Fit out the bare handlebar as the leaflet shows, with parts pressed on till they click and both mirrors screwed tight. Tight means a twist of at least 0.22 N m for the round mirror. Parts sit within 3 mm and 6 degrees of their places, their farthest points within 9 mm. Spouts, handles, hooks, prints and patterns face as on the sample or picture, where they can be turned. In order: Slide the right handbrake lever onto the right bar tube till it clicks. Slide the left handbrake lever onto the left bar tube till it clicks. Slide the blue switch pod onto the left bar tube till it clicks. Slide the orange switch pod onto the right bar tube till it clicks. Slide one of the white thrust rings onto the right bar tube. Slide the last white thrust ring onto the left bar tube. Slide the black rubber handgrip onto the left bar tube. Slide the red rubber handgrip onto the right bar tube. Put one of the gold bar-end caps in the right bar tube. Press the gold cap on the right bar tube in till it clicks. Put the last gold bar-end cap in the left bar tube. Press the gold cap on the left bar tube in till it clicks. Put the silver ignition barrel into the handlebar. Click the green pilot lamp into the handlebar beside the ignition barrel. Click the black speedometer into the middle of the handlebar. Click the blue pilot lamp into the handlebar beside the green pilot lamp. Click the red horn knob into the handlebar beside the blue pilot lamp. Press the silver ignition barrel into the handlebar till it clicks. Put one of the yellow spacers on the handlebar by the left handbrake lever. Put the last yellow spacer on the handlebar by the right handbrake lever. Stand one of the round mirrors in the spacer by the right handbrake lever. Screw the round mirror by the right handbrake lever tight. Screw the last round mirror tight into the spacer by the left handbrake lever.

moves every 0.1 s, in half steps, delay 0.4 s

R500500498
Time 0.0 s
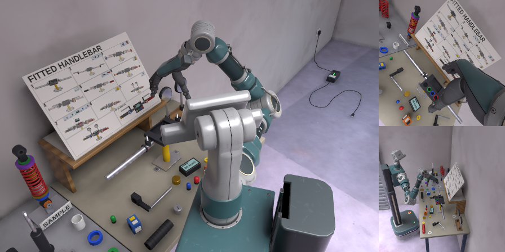C539 R479638458500600500404500526096t515488623i521606624m504606625r487607622l472604602e554653457

hold
Ri501500500r500489501l500498501
R501498496i502500500m501500500r500458494l502476507
Rm502500500r502437467l506446496
Rm502500500r503451448l507440468
Ri501500500l505464455
Rl501490466
Rl500501485
Ri500498501r500501495l500501494
R495506493500498502500t500506501i500491501m500494500
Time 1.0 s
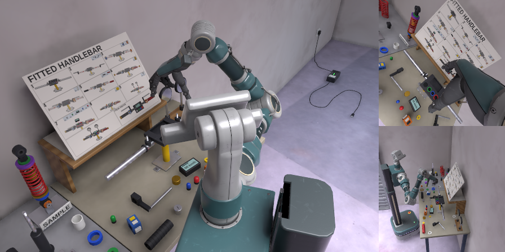C539 R479638458500600500404500526096t515488623i523606624m506606625r490540579l478540585e554653457

R490516486499494504500t500511501i500486501m500488500e507518495
R480536474496488509500t500512501i500488500m500488500e516532489
R467556459493480515500t500513500i500490500m500488500e526548482
R455578445492474519500t500512500i500489500m500488500e535558474
R447590435492468523500t500513500i500490500m500488500e543558467
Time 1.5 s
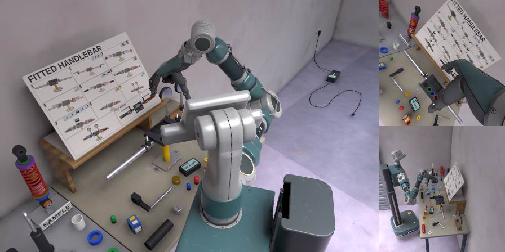C539 R478639457499600500403499525094t515492624i524598626m506602625r490540567l479539560e554654457

R442596428489468524500t500504500i500499500m500498500e541556465
R440596428489470524500t501514499i500495499m500495499r500500498l500501498e528560469
R432584425492478523500t500503500i500498500m500496500r499500500l501500500e510542481
R423572423494486519500t500507499i500494499m500494499r500500499l501500500
R412558417497496514500t499497500i500501500m500499500r500500501l500500501
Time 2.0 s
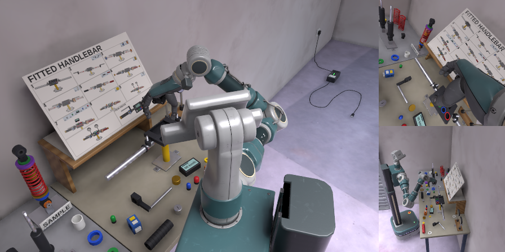C539 R466659443484598491401484503055t515512624i524581626m506583625r490540566l479539560e562666451

R404548415501506508500i500501500
R400540413501510506500
R399536410501512506500
R404538413501512504500
R410540416504510503500
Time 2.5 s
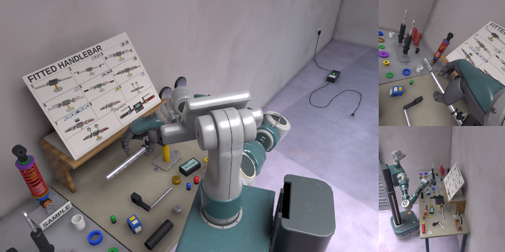C539 R448676426472595484405471493046t515517624i524578625m506578625r490540566l479539559e557665454

R419550420505508495500
R431564424507506483500e309378467
R447576435512506470500e314388439
R464578451515504462500e339412424
R480568464512504466500e382450434
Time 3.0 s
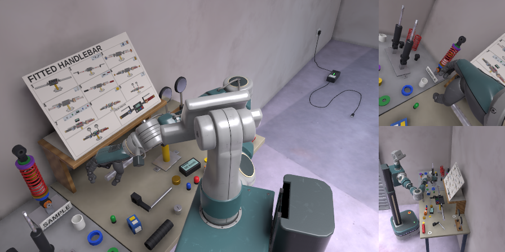C539 R422688403470595489404471502048t515515624i524579625m506579625r490540566l478539560e519632463

R490548478509502475500e425476454
R496526487505500485500
hold
hold
hold
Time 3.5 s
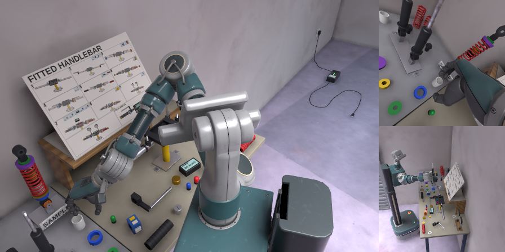C539 R414705392496600499400496504048t515515624i524579625m506579625r490540566l478539560e483613448

hold
hold
hold
R503498496
hold
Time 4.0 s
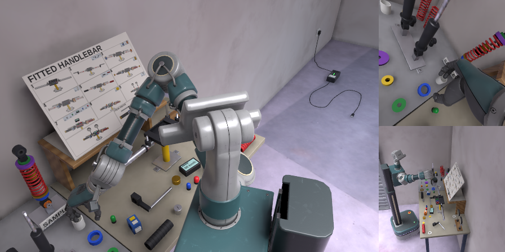C539 R413707392500600500400500504048t515515624i524579625m506579625r490540566l478539560e481613446

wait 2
R500496498
R500488498e500490502
R500474498e500476502
R500460498e500462502
R503450496e502454500
R503442496e504446499
R502444498e504448499
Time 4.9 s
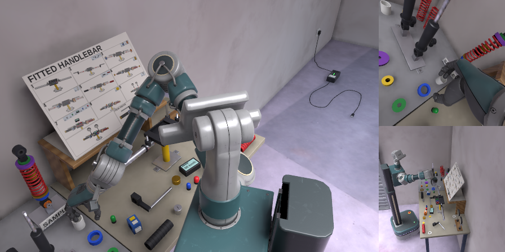C539 R413705392500600500400500504048t515515624i524579625m506579625r490540566l478539560e481610446

R500450498e502454500
R500454498e500458502
R500452498e500456500
R502452498e500454500
R503452496e500454500
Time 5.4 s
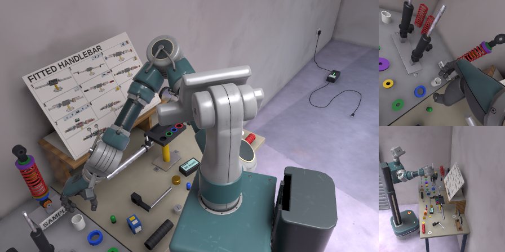C539 R414692392500600500400500504048t515515624i524579625m506579625r490540566l478539560e481597446

R503452496e500456500
R501454496e500456500
R500456498e500458500
R500456498e500458502
R502460498e498460502
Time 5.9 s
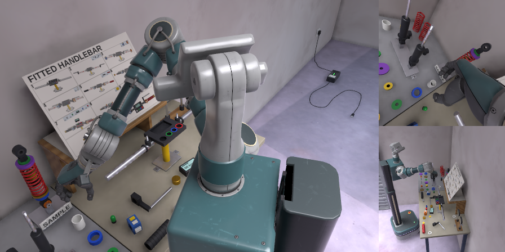C539 R414680392500600500400500504048t515515624i524579625m506579625r490540566l478539560e481585446

R502470498e495468503
R503482496
hold
hold
R500498498
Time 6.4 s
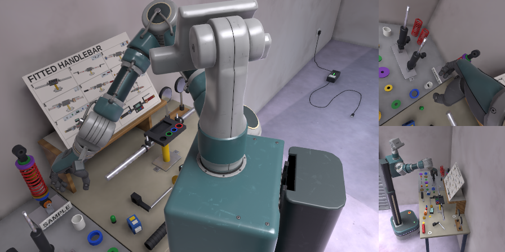C539 R414669392500600500400500504048t515515624i524579625m506579625r490540566l478539560e481574446

hold
hold
B499498499
B497492496
B494483491
B491473486
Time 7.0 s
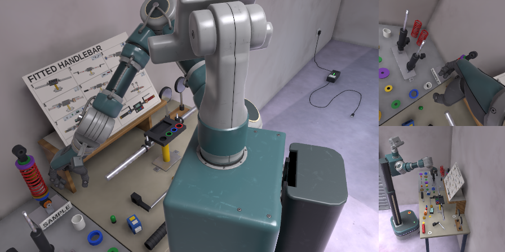C539 R413668392500600500400500504048t515515624i524579625m506579625r490540566l478539560e481574446

B488464481
B486457478
B484453475
B482451474
B482450473
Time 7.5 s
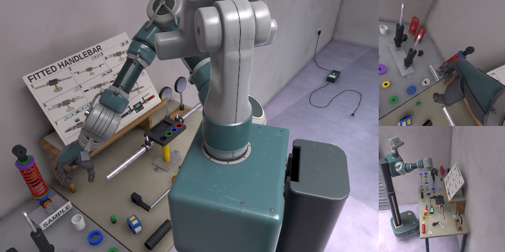C539 R419668401500600500400500506048t515515624i524579625m506579625r490540566l478539560e491574456

B482451474
B484453475
B485458477
B488463480
B490471485
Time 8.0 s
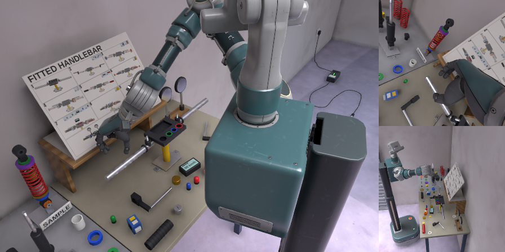C539 R444668435500600500401500516048t515515624i524579625m506579625r490540566l478539560e518574480

B493479490
B496489494
hold
hold
hold
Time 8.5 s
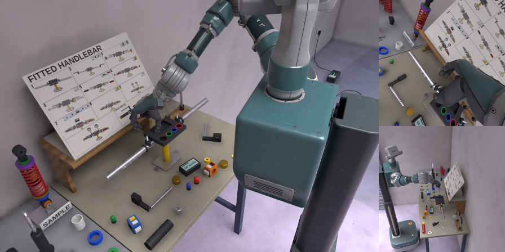C539 R461668454500600500403500522048t515515624i524579625m506579625r490540566l478539560e537574495

hold
hold
hold
hold
hold
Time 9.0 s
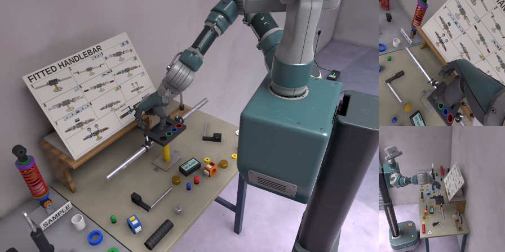C539 R462668455500600500403500523048t515515624i524579625m506579625r490540566l478539560e538574496

hold
R511498504500502500500
R528498511498504498500
R554496526497506495500
R576492538495510495500
